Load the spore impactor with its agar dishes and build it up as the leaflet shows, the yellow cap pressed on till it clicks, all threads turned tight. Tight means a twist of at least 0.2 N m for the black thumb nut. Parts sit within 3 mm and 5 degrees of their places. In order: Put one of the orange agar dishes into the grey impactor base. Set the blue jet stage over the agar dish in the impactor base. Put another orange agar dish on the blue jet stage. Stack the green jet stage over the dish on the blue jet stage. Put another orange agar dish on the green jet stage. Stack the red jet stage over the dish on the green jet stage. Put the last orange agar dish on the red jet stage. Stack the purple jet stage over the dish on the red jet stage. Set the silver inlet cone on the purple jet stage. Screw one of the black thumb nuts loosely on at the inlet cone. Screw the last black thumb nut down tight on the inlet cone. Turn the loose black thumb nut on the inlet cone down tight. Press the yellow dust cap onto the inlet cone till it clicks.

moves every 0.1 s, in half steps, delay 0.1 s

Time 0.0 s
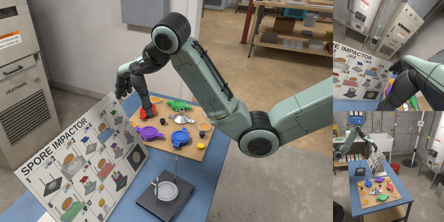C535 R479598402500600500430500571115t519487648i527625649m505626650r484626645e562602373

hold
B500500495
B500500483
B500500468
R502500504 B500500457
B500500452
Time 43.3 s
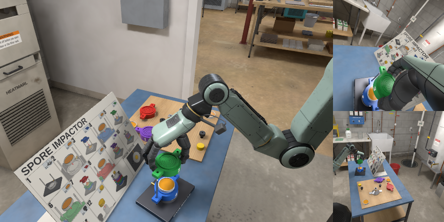C535 R505639381501600501403501477071t519510649i531601650m508600650r487552568e603631391

hold
R500500500500498502500
R498502500
R498506500
R500510500
R502514500
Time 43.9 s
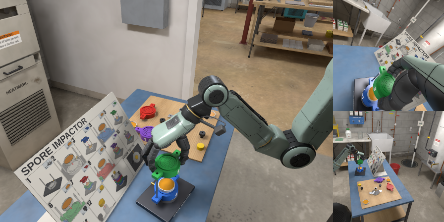C535 R504640381499600500403500477071t519510649i531601650m508600650r487552568e604631391

R500514500
R500512500
R500512500
R502510500
R500508500
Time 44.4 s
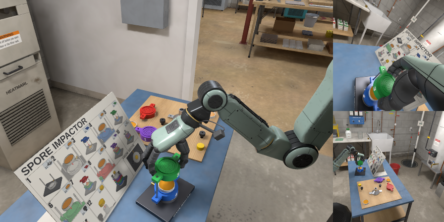C535 R504643381500600500403500477071t519510649i531601650m508600650r487552568e606632391

hold
hold
hold
R502508500
R502522500
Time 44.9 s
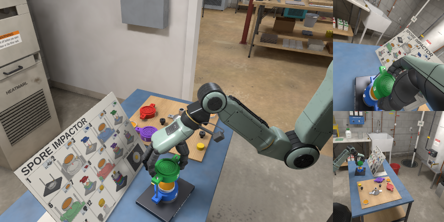C535 R504645381500600500403500477071t519510649i531601650m508600650r487552568e607632391

R500540500
R500554500
R500556500
R500548500500500500500
R502534500
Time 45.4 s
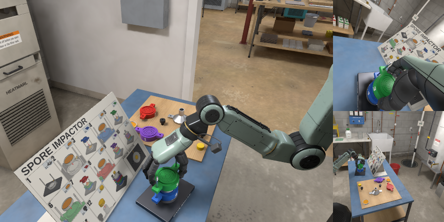C535 R504656381500600500403500476071t519510649i531601650m508600650r487552568e612632391

R502520500
R500508500
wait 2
R500502500t501517499i499491500m500491499
Rt500499500i500499500m500499500
Ri500501500m500501500
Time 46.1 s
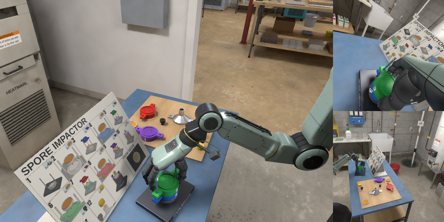C535 R504661381500600500403500476071t519510649i531601650m508600650r487552568e614633391

Ri500501500
Rt500501500i500501500m500501500
Rt501500500i500501500m500501500
Rt500496500i500505500m500505500r500500501
R500498500t500493500i500509500m500510500r500498505
R500488500t500494500i500506500m500507500r500497508
R502474504t500498500r500497508
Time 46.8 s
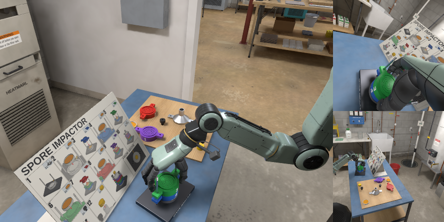C535 R505662381500600500403500476084t519504649i531607650m508607650r487551569e614633391

R510460517i499500500r500499506
R519454532500502500500t500501500r500500504
R532464556500506500500r500500503
R544478577500506500500
R548486588500506498500
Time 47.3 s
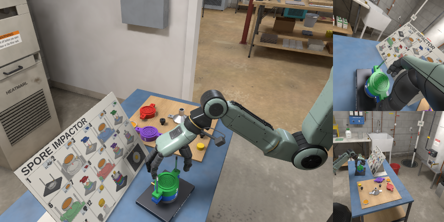C535 R507653386499600500403499478089t519502649i531610650m508610650r487549578e614633391

R544490592500508498500
R535494597500510498500
R523496599500510498500
R507500599502510498500
R491504602502510498500
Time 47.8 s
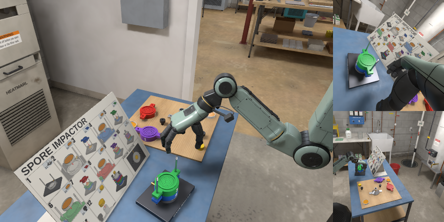C535 R519649414499600499401499486089t519502649i530610650m508610650r487548580e618633393

R471506597502512500500
R454510589502512500500
R441514580502512498500
R429514573502512500500
R422516566502512500500
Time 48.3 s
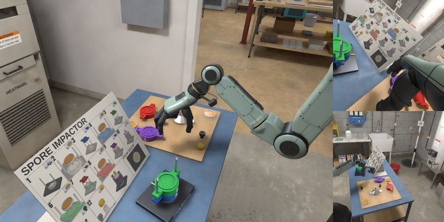C535 R510652439500600500400500496089t519502649i530610650m508610650r487548580e605631403

R417518559502510500500
R415518557502510502500
R415518557502510502500
R415518555502510502500
R415516555502512502500
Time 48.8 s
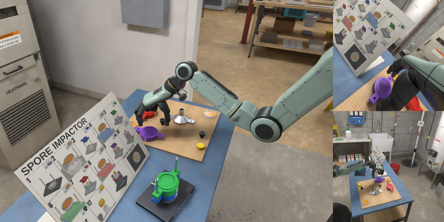C535 R489656456501600499400501506089t519502649i530610650m508610650r487548580e587623414

R417516555502512502500
R422516552502510502500
R433516543502508502500
R446514534502506502500
R466516520
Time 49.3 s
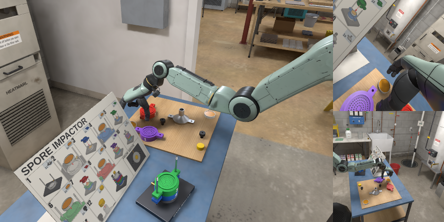C535 R468661471501600499401501515089t519502649i530610650m508610650r487548580e570610425

R485518506
R496514500502502502500
hold
hold
R500510498t500501500i500499500m500499500
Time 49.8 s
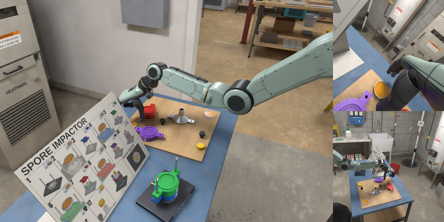C535 R463664473500600500401500517089t519502649i530610650m508610650r487548580e566607427

R500520498t500505500i500495500m500495500
R500528498t500508500i500492500m500492500
R498532500t500510500i500495500m500490500
R500530500t500508500i500496500m500496499r500500499
R500522500t500499500i500499500m500499500r500500501
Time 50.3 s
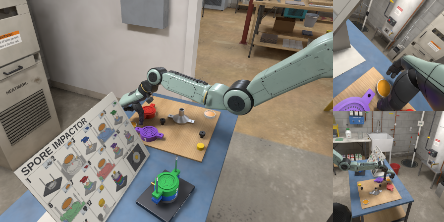C535 R463670473500600500401500517074t520509649i530603650m508603650r487548580e566607427

R500510500t499500500i500496500m500498500r500500501
R500502500t500505500i500497500m500497500r499500500
Rt501519499i500492500m500491499r500500497
Rt500501500i500499500m500499500r500500499
Rt500498500i500499500m500500501r500500501
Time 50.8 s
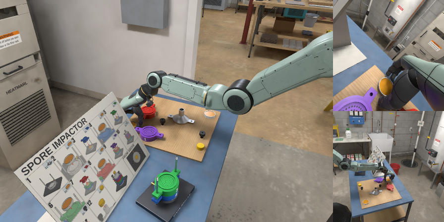C535 R463673473500600500401500517061t520518649i530599650m508597649r486548579e566606427

Rt499496500i500498500m500499501
Rt500503500i500493500m500493500r500500501
Ri500490500m500490500
Rt500505500i500495500m500495500
Rt500504500i500495500m500496500
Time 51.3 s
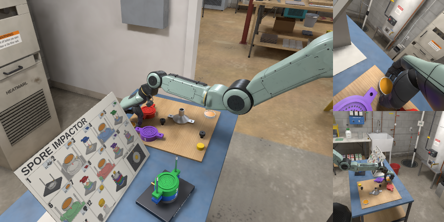C535 R463673473500600500401500517052t519520649i530591650m508591650r486548580e566606427

Rt500503500i500499500m500499500
Rt501506499i500498499m500497499r500500497
Rt501510498i500496499m500496498r500500496
hold
Rt500510499i500494500m500494499r500500496
hold
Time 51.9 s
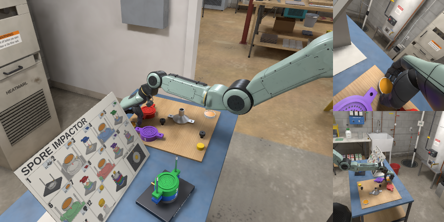C535 R463673473500600500401500517048t520522648i531589650m508589649r486548576e566606427

R500498500i499494499r500500497
R500488500r500501497
R504474498
R517456492t501511499r500501497
R532448483
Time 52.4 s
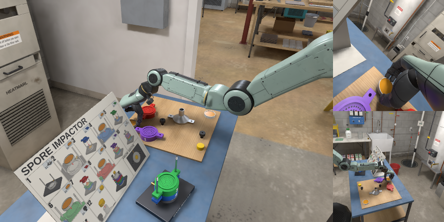C535 R464669473500600500401500517048t519521649i531588650m508588650r486549571e566607427

R551456474i499496500r500501497
R564470467500502500500
R569476457
R572474448i500495499r500501499
R573470440498502498500
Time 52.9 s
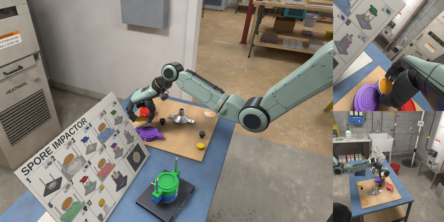C535 R479659464499600501402499518048t520521649i530589650m508588650r486550568e580618419

R568468431
R561468422498502498500
R554468415
R544468412498502498500
R534466409498502498500
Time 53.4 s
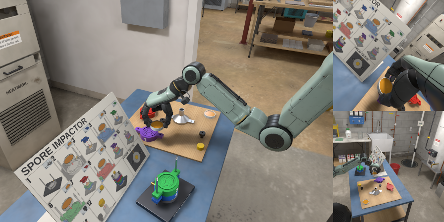C535 R496650444499600501402499520048t520521649i531588650m508588650r486551567e595628406

R527466404498502498500
R521468402498502498500
R515468401500502498500
R509466400500502498500
R507466400498502498500
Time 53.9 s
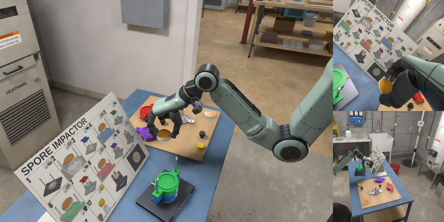C535 R502640417499600501403499523048t520521649i531588650m508588650r486551567e602631397

R509468400
R509472402498502500500
R509478400
R508502408498502498500
R506538426
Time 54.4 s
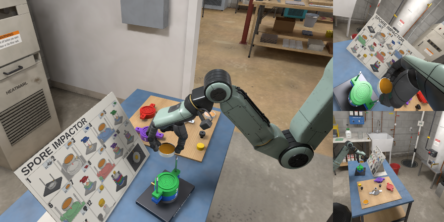C535 R504633390499600501403499525048t520521649i531588650m508588650r486551567e601631390

R504568450
R503580476
R501572494
R500552500
R500530502500502502500
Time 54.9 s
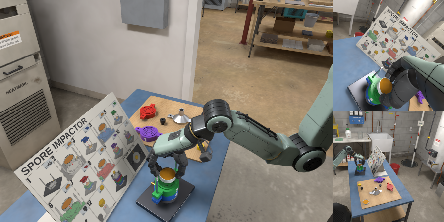C535 R505651381501600500403501525048t520521649i531588650m508588650r486551567e610632388

R500512502
hold
hold
R500500502
R500502502
R500504500
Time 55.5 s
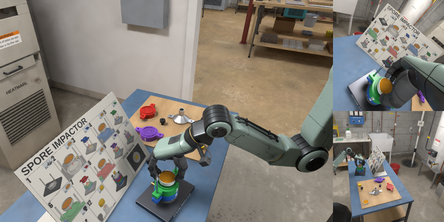C535 R505653381500600500403500526048t520521649i531588650m508588650r486551567e612632389

R500506500
R500506500
R500506500
R500506500
R500506500
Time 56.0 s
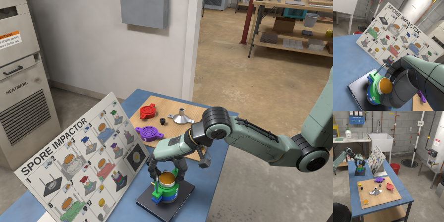C535 R505655381500600500403500526048t520521649i531588650m508588650r486551567e613633389

R500504500
hold
hold
Rt500505499i499498499m500498499
R500500500t500501500i500500501m500500501
Rt500499500i500501500m500501500
